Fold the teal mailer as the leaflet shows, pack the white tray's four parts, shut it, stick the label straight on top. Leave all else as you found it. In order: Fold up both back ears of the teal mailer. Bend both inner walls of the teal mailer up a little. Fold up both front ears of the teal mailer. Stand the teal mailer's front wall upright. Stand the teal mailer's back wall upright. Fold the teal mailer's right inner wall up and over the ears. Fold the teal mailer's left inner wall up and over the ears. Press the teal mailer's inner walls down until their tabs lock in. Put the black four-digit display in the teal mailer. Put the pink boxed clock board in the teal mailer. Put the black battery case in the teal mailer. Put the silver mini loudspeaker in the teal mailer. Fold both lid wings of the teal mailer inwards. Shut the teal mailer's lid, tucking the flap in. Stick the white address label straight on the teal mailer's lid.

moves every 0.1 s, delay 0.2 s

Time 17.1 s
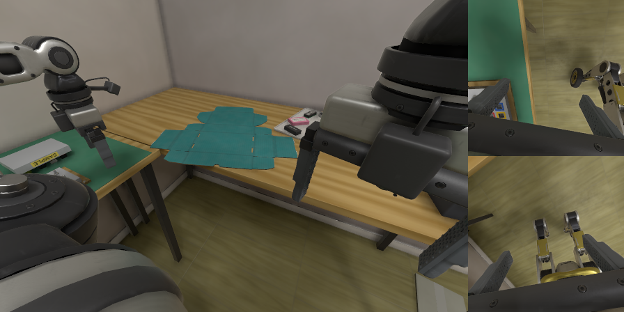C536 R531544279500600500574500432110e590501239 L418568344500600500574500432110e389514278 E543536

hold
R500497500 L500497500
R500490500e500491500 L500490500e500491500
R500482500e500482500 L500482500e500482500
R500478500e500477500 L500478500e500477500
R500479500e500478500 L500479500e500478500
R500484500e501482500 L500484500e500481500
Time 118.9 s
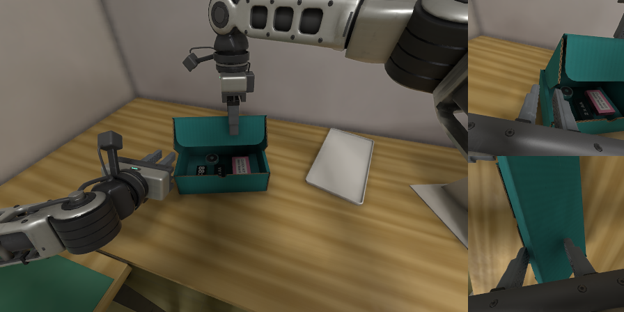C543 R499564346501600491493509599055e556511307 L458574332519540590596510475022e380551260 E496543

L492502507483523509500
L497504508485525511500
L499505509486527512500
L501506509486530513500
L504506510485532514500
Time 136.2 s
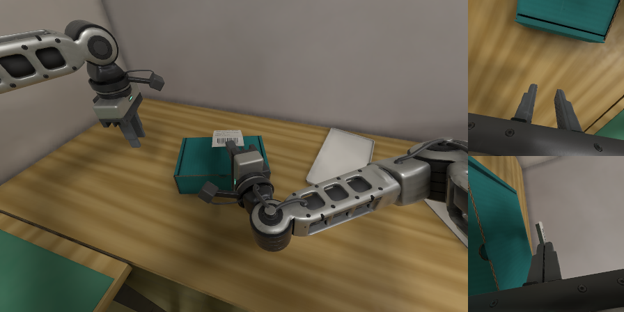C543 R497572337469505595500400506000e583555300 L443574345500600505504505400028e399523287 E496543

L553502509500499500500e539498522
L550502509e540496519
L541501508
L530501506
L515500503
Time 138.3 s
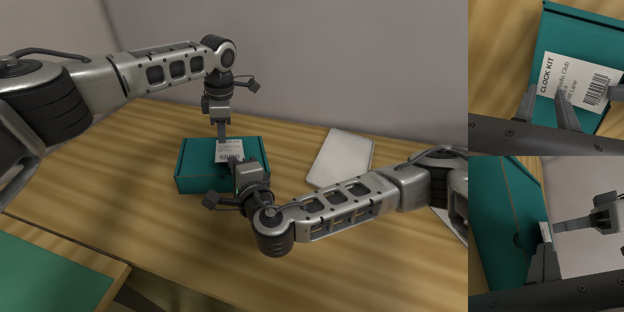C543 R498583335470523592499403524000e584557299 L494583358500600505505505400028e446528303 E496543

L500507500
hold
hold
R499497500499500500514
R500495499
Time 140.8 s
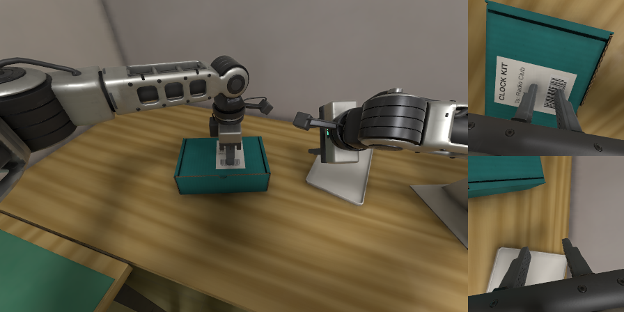C543 R548570342496568573496427568050e618532276 L497584341500600506505506400028e434526302 E496543

L459471476e455481486
L455477474
L455481473
R500500500 L458484474
R500500500 L466487479
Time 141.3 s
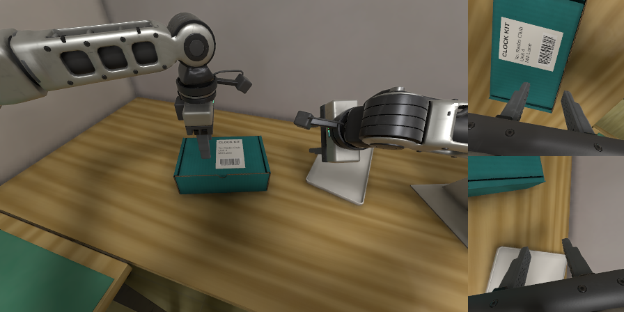C543 R548570342496568573496427568050e617532276 L481569332500600507504507400050e417519296 E496543

L475491485
L486495492
hold
hold
hold
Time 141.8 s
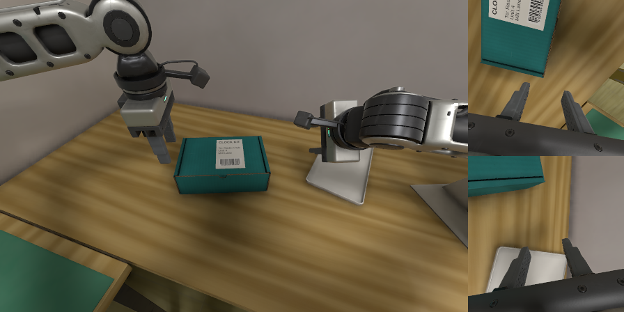C543 R548570342496568573496427568050e618532276 L466563323500600507504507400050e401517288 E496543

hold
hold
hold
hold
hold
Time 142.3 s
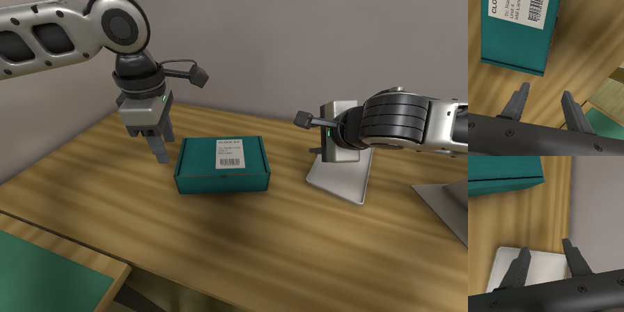C543 R548570342496568573496427568050e617532276 L466563323500600506504506400050e401517288 E496543

hold
hold
hold
hold
hold
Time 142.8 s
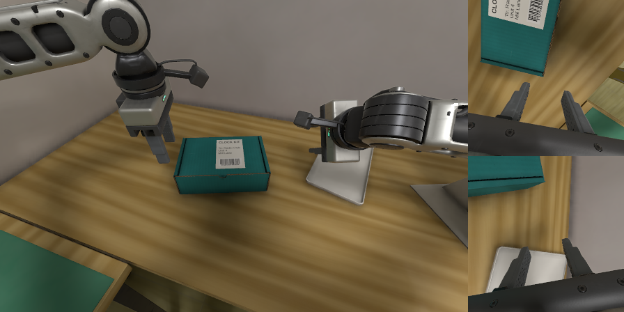C543 R548570342496568573496427568050e617532276 L466563323500600506504506400050e401517288 E496543

done
